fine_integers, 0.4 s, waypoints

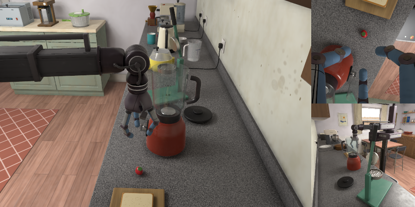R 42 -683 206, 0 0 -100, 41 91 0, 52, tips 0 -34 146, 29 17 147, -29 17 146. Camera -603 -652 692, 85 -11 -51, -13 -99 1
4190,-68298,20649,6528,30724,9,5211,0,-3429,14648,2932,1709,14656,-2936,1704,14621

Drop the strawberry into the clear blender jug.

4166,-68314,10124,6530,30727,10,5233,0,-3469,14681,2958,1738,14665,-2963,1733,14630
